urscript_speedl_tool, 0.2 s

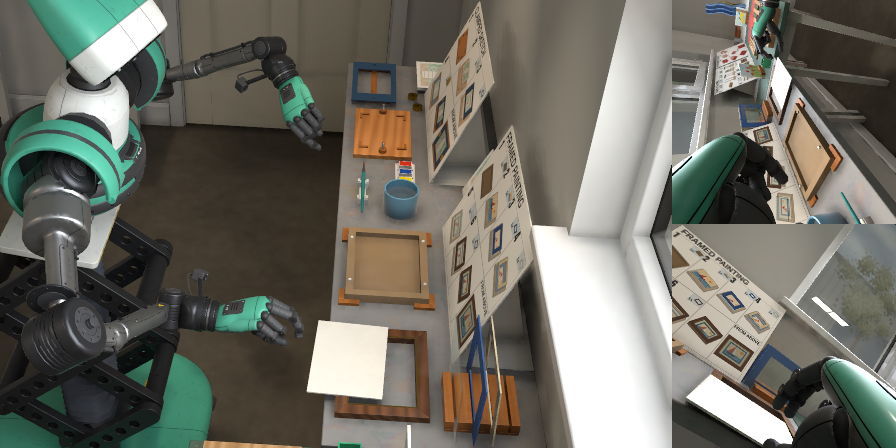R -36 1253 1277, 74 66 -7, 66 -75 -8, 28, tips 16 26 125, 24 68 125, 6 68 125, -10 40 66, -21 39 60. L 6 1140 1774, 65 76 -3, 4 1 100, 26, tips 15 -18 124, 15 -75 125, 6 -43 74, -10 -40 66, -22 -39 60. Base. Camera 1316, 3 61 79, 100 -4 0

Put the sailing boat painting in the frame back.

speedl(in_tool([0.003, -0.032, 0.052, -0.67, -0.01, -0.03]), a=5) # right
rq_move(181) # right
set_thumb([0.000, 0.000, 0.000]) # right
set_index([0.000, 0.000, 0.000]) # right
set_middle([0.000, 0.000, 0.000]) # right
set_ring([0.000, 0.000, 0.000]) # right
set_little([0.000, 0.000, 0.000]) # right
speedl(in_tool([0.000, 0.000, 0.000, 0.00, 0.00, 0.00]), a=5) # left
rq_move(185) # left
set_thumb([0.000, 0.000, 0.000]) # left
set_index([0.000, 0.000, 0.000]) # left
set_middle([0.000, 0.000, 0.000]) # left
set_ring([0.000, 0.000, 0.000]) # left
set_little([0.000, 0.000, 0.000]) # left
set_base([0.000, 0.000, 0.00])
